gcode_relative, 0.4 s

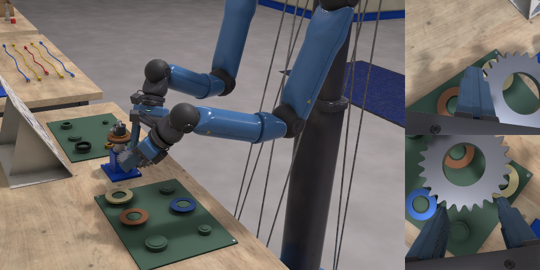R 536 -8 157, 32 30 -90, 69 -73 0, 61. L 626 77 160, 50 -50 -71, -71 -70 -1, 0. Base. Camera 1062 1208 782, -46 -79 -40, -87 49 3

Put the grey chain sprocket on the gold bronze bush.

T1 G91 G1 X-13.9 Y-66.1 Z29.1 A0.2 B0.0 C-4.1 S60.0
T2 G91 G1 X-8.1 Y-72.6 Z28.8 A-0.2 B0.0 C-4.1 S0.0
